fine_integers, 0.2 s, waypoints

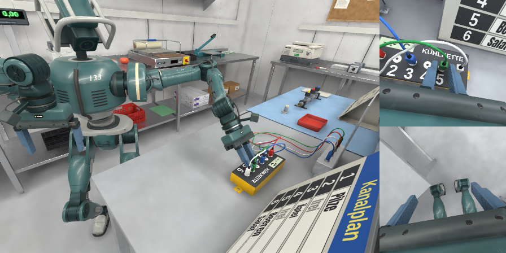R 416 8 144, 0 0 -100, 0 -100 0, 110. L 458 587 64, 60 38 -71, 53 -85 -1, 23. Base. Camera 889 270 465, -85 19 -49, 19 98 6
41637,810,14408,-31409,3,-3,11000,45794,58667,6450,-26167,-7386,-10815,2278,0,0,0

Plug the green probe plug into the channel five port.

41649,823,14370,-31412,3,4,11000,45698,58563,6551,-26170,-7386,-10794,2878,-3,12,1
